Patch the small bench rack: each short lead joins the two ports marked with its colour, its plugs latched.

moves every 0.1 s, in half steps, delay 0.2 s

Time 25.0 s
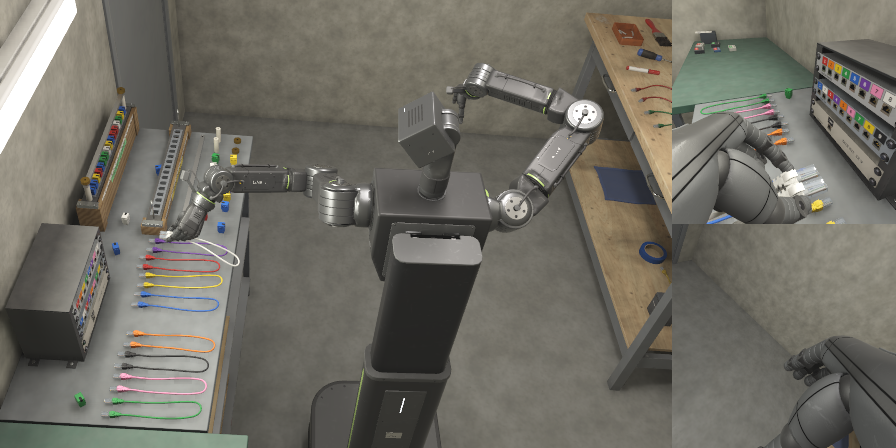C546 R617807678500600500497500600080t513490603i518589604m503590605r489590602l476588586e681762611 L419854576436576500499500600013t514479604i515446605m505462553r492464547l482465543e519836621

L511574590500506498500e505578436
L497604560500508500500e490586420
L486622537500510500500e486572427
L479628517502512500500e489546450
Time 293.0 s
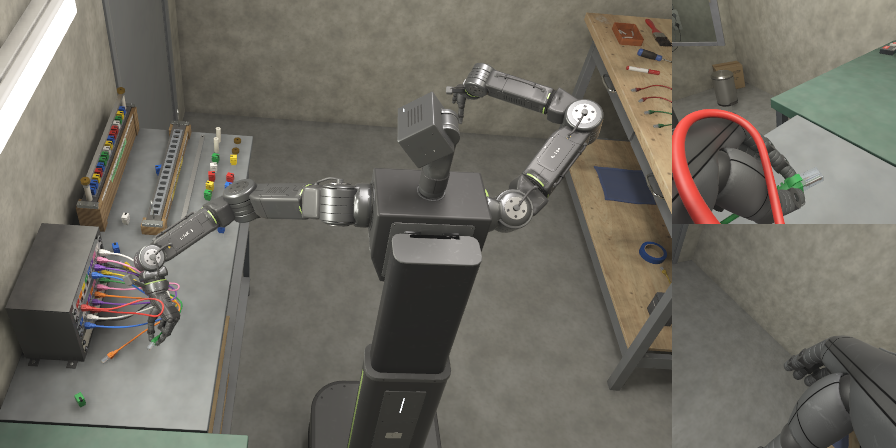C546 R617807678500600500497500600080t513490603i518589604m503590605r489590602l476588586e681762611 L422869504472577443411500545003t512472604i514451605m506462553r492464547l482465543e468828590

L550468495502528494500
L524478497502538496500
L502478498500544498500
L488474501500548498500
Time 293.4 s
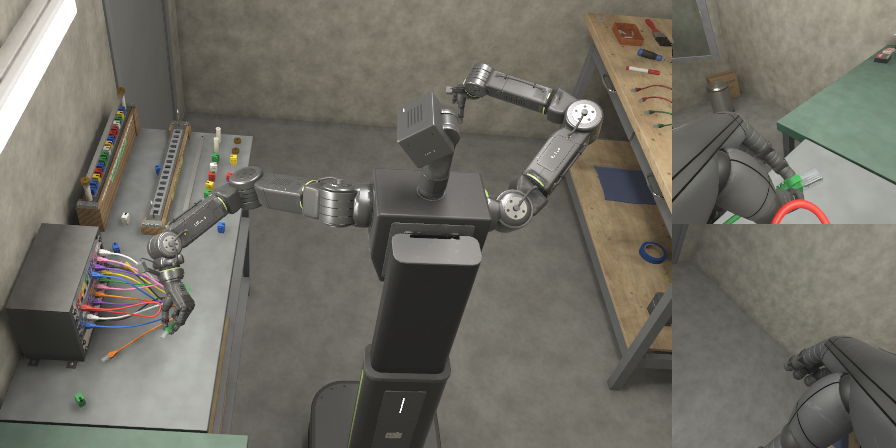C546 R617807678500600500497500600080t513490603i518589604m503590605r489590602l476588586e681762611 L431859504470579447415503552002t512472604i513451605m506462553r492464547l482465543e472825598

L478472503498548498500
L474472507498548500500
L470472510498546500500
L467472514500548500500
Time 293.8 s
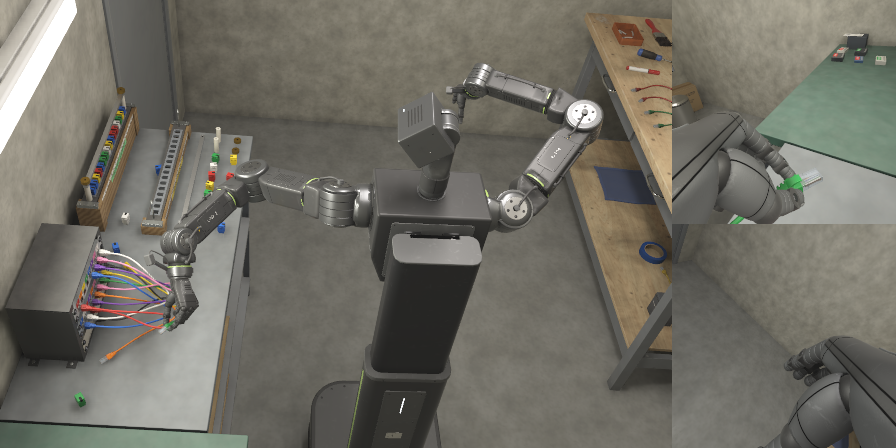C546 R617807678500600500497500600080t513490603i518589604m503590605r489590602l476588586e681762611 L430856504459580456430503572002t512472604i513451605m506462553r492464547l482465543e474823603

L463470516500548500500e497460514
L459470518500550500500e497462512
L459470518500550500500
L455474520500550500500
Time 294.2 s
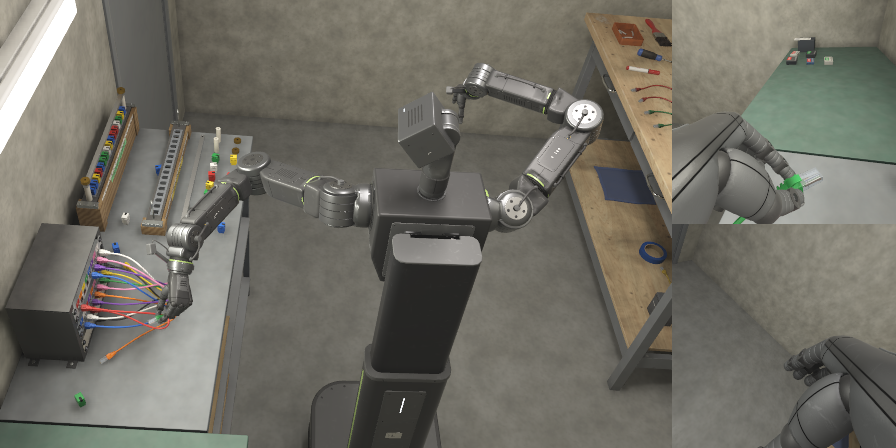C546 R617807678500600500497500600080t513490603i518589604m503590605r489590602l476588586e681762611 L425852507450580467449504586002t512472604i513451605m506462553r492464547l482465543e474818606

L451476523500550502500
L447480527500550502500
L441484529498550502500
L436492535500548500500
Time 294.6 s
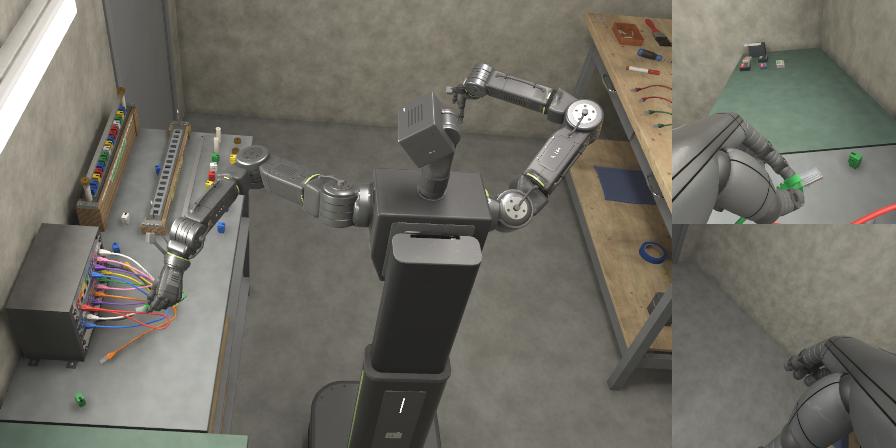C546 R617807678500600500497500600080t513490603i518589604m503590605r489590602l476588586e681762611 L417847511442580483477503597002t512472604i513451605m506462553r492464547l482465543e474814606

L428500540500548500500
L417516550500546500500
L409528559500544500500
L409536561500538500500
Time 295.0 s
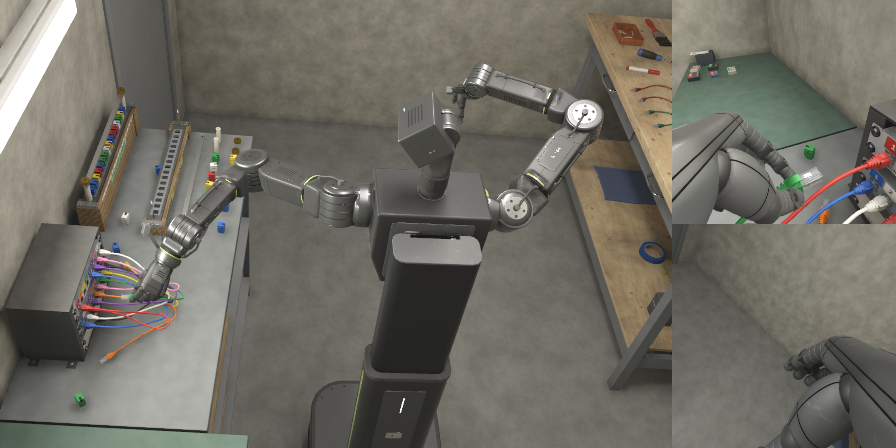C546 R617807678500600500497500600080t513490603i518589604m503590605r489590602l476588586e681762611 L406846517440580499503504600002t512472604i513451605m506462553r492464547l482465543e473816604

L419538556502532500500
L434534546502524502500
L452526535502518502500
L471516520
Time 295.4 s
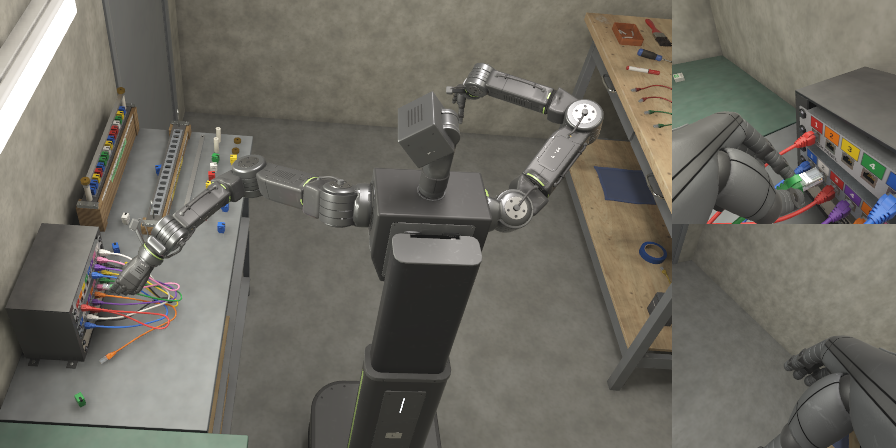C546 R617807678500600500497500600080t513490603i518589604m503590605r489590602l476588586e681762611 L392850527441580511524504597002t512472604i513451605m506462553r492464547l482465543e471819602

L486508509500506500500
hold
hold
hold
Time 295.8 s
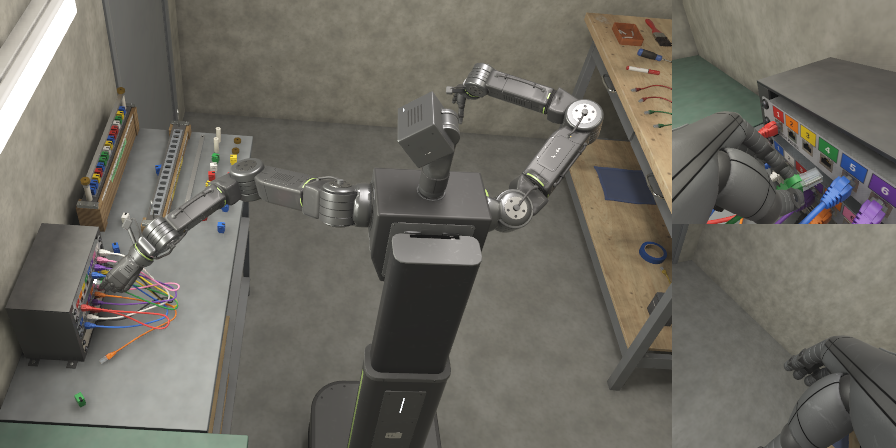C546 R617807678500600500497500600080t513490603i518589604m503590605r489590602l476588586e681762611 L385854531442580516532504595002t512472604i513451605m506462553r492464547l482465543e471820600

hold
hold
hold
L500498498498488500500t503479492i504521491
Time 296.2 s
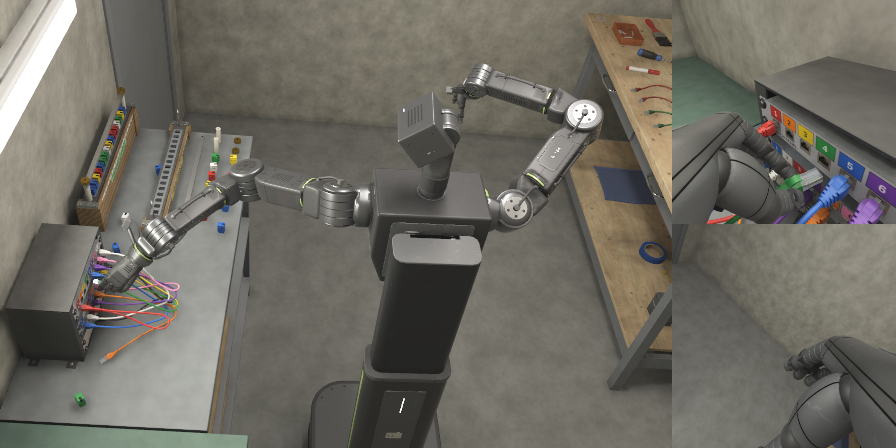C546 R617807678500600500497500600080t513490603i518589604m503590605r489590602l476588586e681762611 L385854532442580517532504595002t512472604i513451605m506462553r492464547l482465543e471820600

L498498500498474502500t503482493i503519492
L498498502496464502500t503483494i503517493
L496498502494464504500t503484495i502516494
L494496502496474502500t505485495i500515494
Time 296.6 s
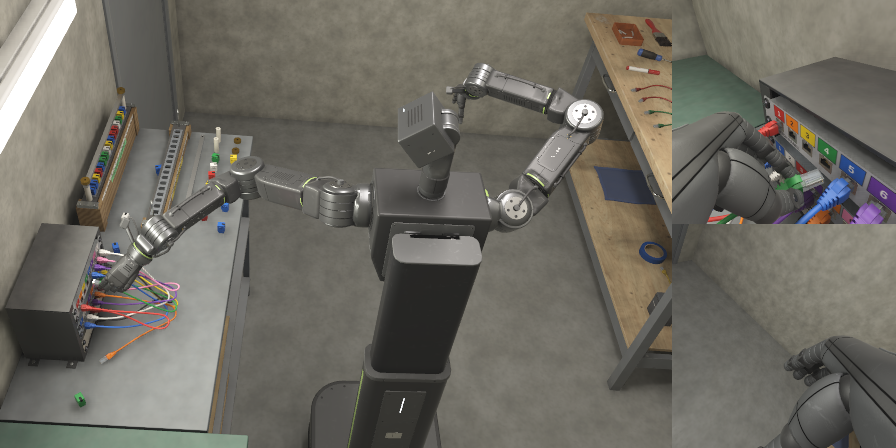C546 R617807678500600500497500600080t513490603i518589604m503590605r489590602l476588586e681762611 L385854531441580512525504597002t511472604i516452606m506462553r492464547l482465543e471819601

L492496500t505486496i501514495
L494496498
Lt505487496i500513495
hold
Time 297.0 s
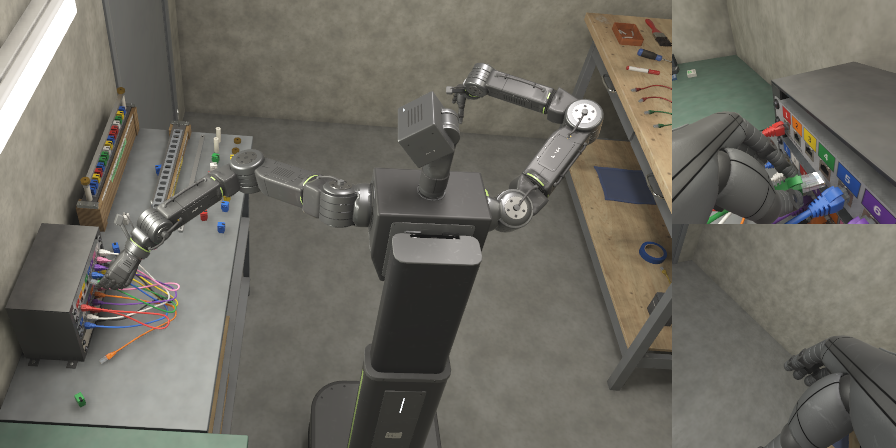C546 R617808678500600500497500600080t513490603i518589604m503590605r489590602l476588586e681762611 L384854532439579502512507599002t510472604i516452606m506462553r492464547l482465543e471815602

hold
Li501512495
hold
hold
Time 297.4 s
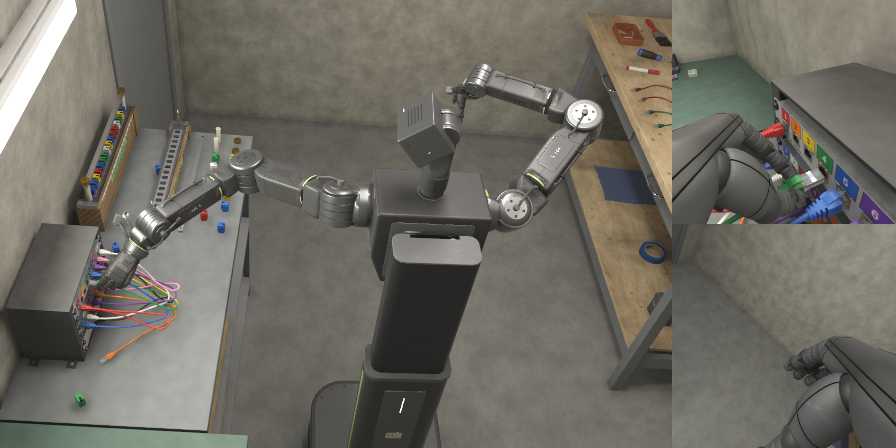C546 R617807678500600500497500600080t513490603i518589604m503590605r489590602l476588586e681762611 L383854532439579501511507599003t512472605i514451606m506462553r492464547l482465543e470815602

hold
hold
L502498498498502500500
L502500498492504500500
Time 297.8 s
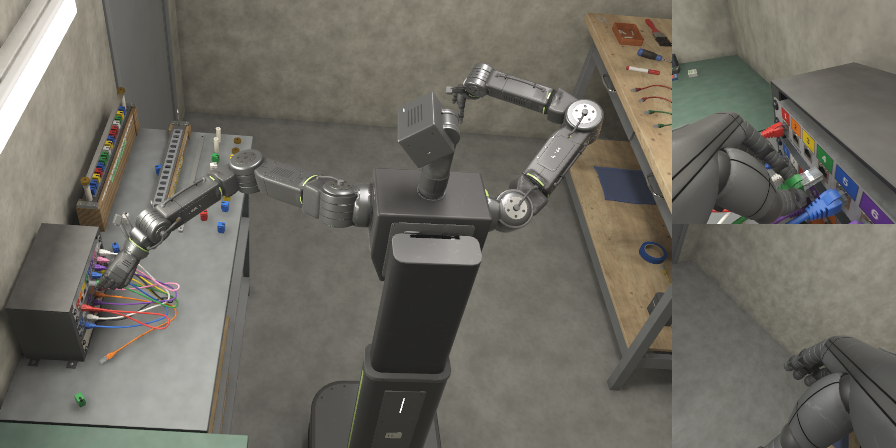C546 R617807678500600500497500600080t513490603i518589604m503590605r489590602l476588586e681762611 L383854532439579502511507599003t513472605i513451605m506462553r492464547l482465543e470815602

L500500498490506501500
L498500498
L496500498
L494500496
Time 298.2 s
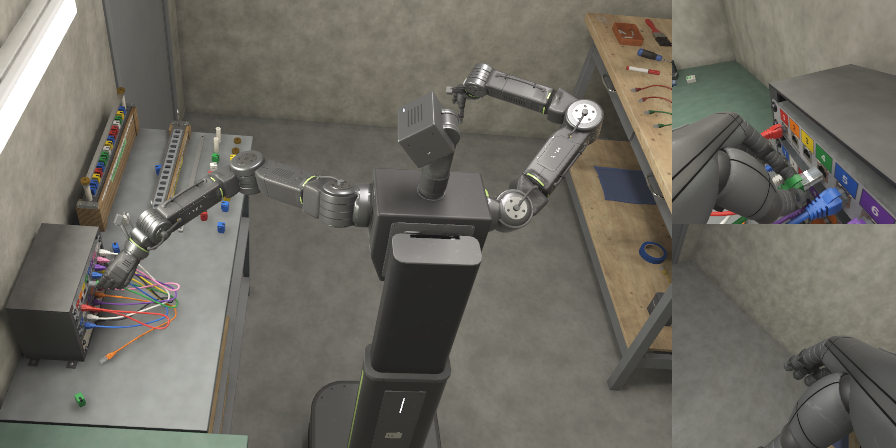C546 R617807678500600500497500600080t513490603i518589604m503590605r489590602l476588586e681762611 L383854532439579500513510599003t513472605i513451605m506462553r492464547l482465543e471816602

L494498496
L492496496502502500500
L492494498t501487496
L494494498
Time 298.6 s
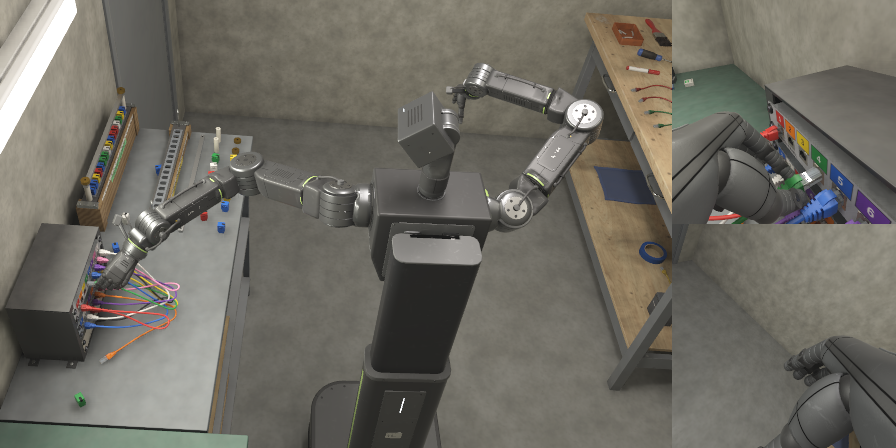C546 R617807678500600500497500600080t513490603i518589604m503590605r489590602l476588586e681762611 L382854531439579499514511598003t513472605i513451605m506462553r492464547l482465543e470816601

L496496498502502500500
hold
hold
hold
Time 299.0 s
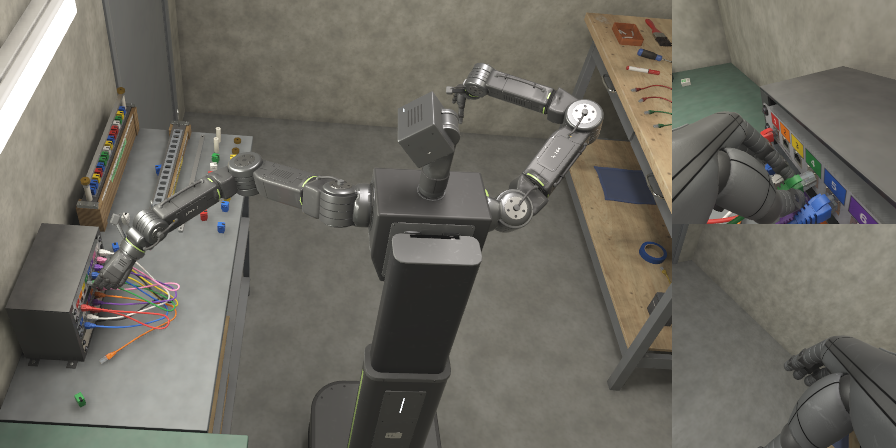C546 R617807678500600500497500600080t513490603i518589604m503590605r489590602l476588586e681762611 L380854532439579501515510598003t512472605i513451605m506462553r492464547l482465543e469816601

Lt502485495i502514495
L500498498t503478491i504521490
L496496498t503477491i504522490
L492496498
L490496499t503477491
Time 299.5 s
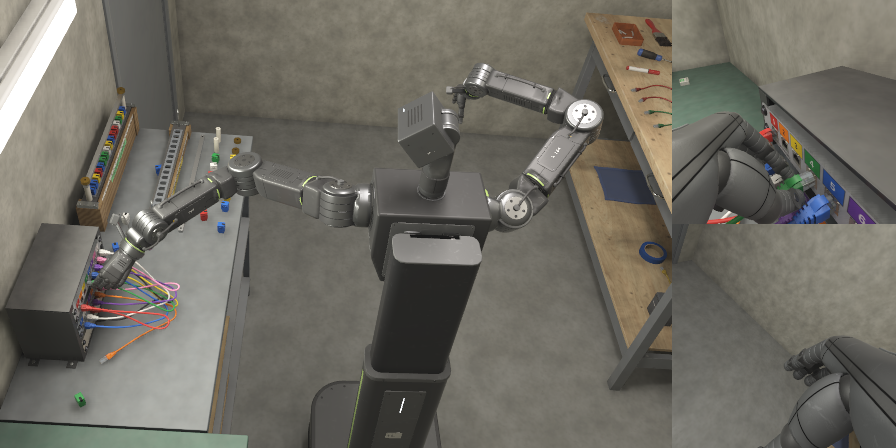C546 R617807678500600500497500600080t513490603i518589604m503590605r489590602l476588586e681762611 L380854532439579501515510598003t512472604i513451605m506462553r492464547l482465543e469816600

L488498499
L488498499
L490498497
hold
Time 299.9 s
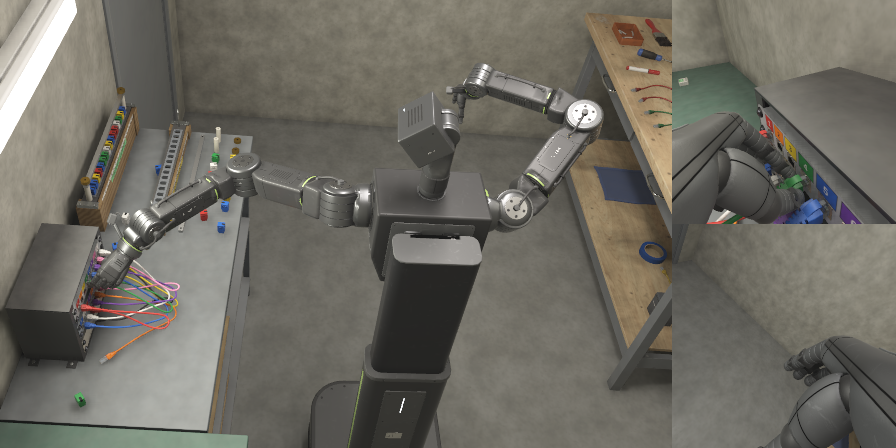C546 R617807678500600500497500600080t513490603i518589604m503590605r489590602l476588586e681762611 L379854532439580501515510598003t511472604i514451606m506462553r492464547l482465543e468816599

L496500496
L502500498
L506500498
L506500498
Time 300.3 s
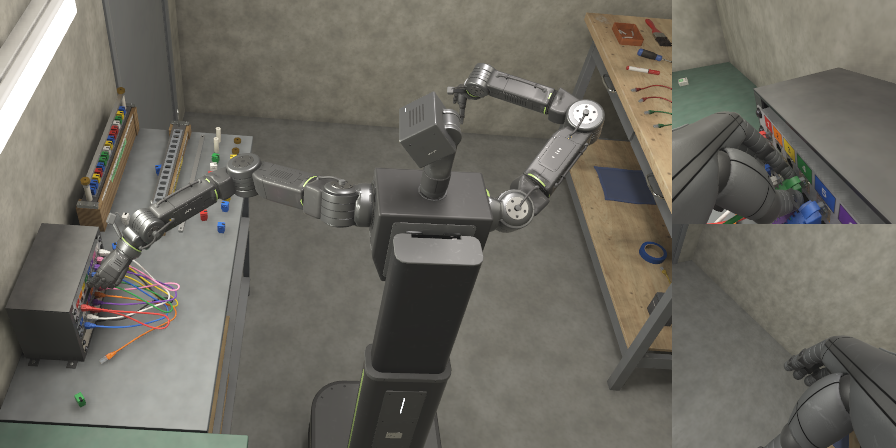C546 R618808678500600500497500600080t513490603i518589604m503590605r489590602l476588586e681762611 L378854532439580501515510598003t510472604i514451606m506462553r492464547l482465543e468816599

L506498498
hold
hold
hold
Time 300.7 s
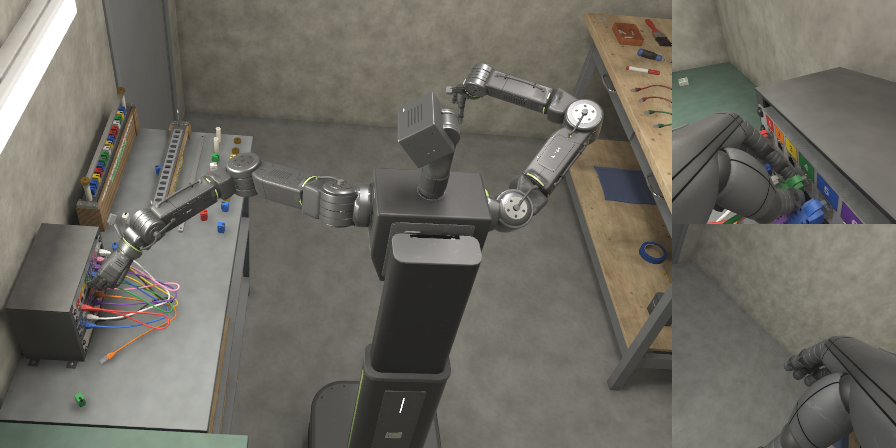C546 R617807678500600500497500600080t513490603i518589604m503590605r489590602l476588586e681762611 L379854532439579501515510598003t512472605i514451606m506462553r492464547l482465543e469816599

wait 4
L508490496t502484495i502515494
L514484495t500496499i500504499
L524474495500498500500t500501500i500499500
L534464490502496502500t500501500i500499500
L539466478504490502500t500501500i500497500
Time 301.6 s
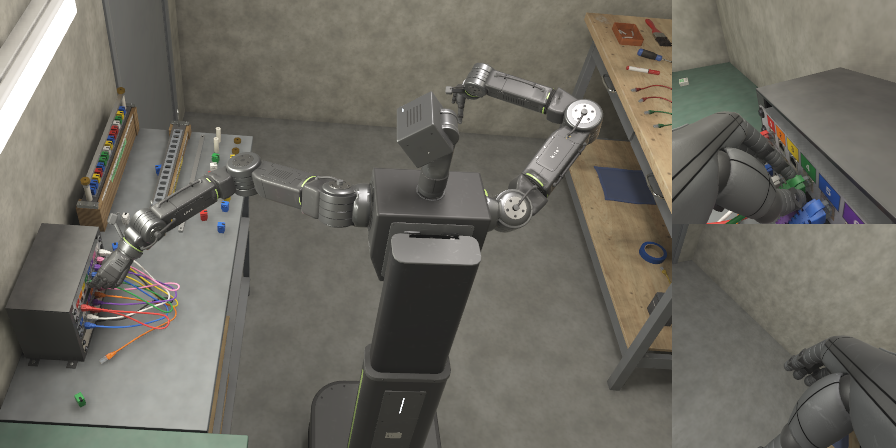C546 R617807678500600500497500600080t513490603i518589604m503590605r489590602l476588586e681762611 L379854531439580501515510598004t512473605i514451606m506462553r492464547l482465543e469815600

L538478466508482504500m500501502r500501502l500501502
L537488448512474503500t500501500m500501503r500501503
L541494436514466505500i499499500m500501506r500502506l501502504
L546496425516462507500m500500504l500500503
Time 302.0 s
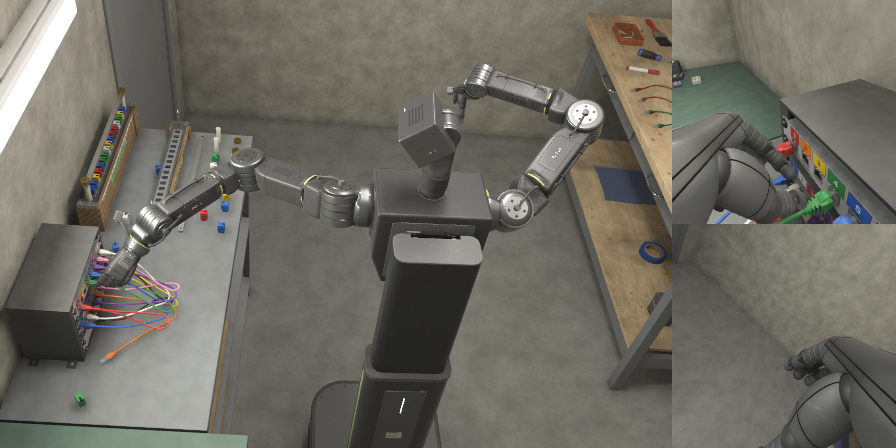C546 R618808678500600500497500600080t513490603i518589604m503590605r489590602l476588586e681762611 L385848528438579500509507599006t512474605i514448606m506463554r492464548l481465544e470813602

L550494421518458507500t500499500r500500503l500500503
L554496419518458507500m500500502r500500502l500500502
L554502419518456507500t500496500i500504500m500500504r500500503l501501503
L548532423516460507500t500493500i500506500
